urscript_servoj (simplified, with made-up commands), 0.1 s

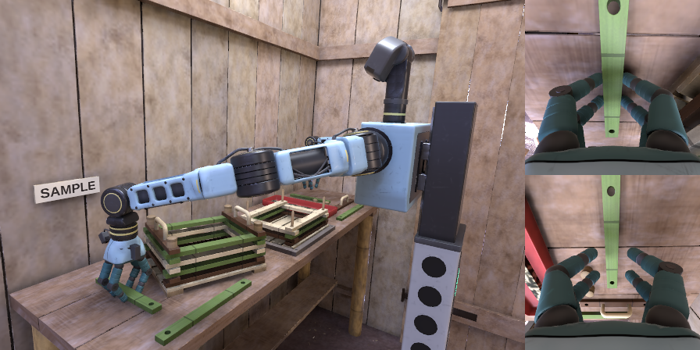R joints 80 60 -84 58 -93 85 -91, 534 -499 74, 0 0 -100, -1 -100 0, 38, tips 19 -27 131, 19 27 131, -19 27 131, -19 -27 131. L joints 76 65 -92 45 -83 75 -111, 475 603 14, 0 0 -100, 0 -100 0, 20, tips 19 18 130, 19 -18 130, -19 -18 131, -19 18 131. Torso joints 639. Base. Camera -174 1026 437, 54 -82 -19, -83 -56 4
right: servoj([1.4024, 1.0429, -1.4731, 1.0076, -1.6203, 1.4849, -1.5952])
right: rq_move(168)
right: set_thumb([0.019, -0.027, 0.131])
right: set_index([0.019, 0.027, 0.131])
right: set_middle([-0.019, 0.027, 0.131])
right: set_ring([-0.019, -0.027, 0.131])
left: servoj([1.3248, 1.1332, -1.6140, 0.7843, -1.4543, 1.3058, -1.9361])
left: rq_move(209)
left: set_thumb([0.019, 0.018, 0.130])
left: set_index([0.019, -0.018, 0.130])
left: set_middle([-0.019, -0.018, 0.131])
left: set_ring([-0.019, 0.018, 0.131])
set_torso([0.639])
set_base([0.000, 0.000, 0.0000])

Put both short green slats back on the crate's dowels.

right: servoj([1.3784, 1.0289, -1.4772, 0.9865, -1.6184, 1.4558, -1.6018])
left: servoj([1.3241, 1.1327, -1.6141, 0.7838, -1.4543, 1.3045, -1.9362])
left: rq_move(243)
left: set_thumb([0.020, 0.005, 0.126])
left: set_index([0.018, 0.005, 0.120])
left: set_middle([-0.020, 0.006, 0.120])
left: set_ring([-0.020, -0.006, 0.120])
set_base([0.000, 0.000, 0.0002])
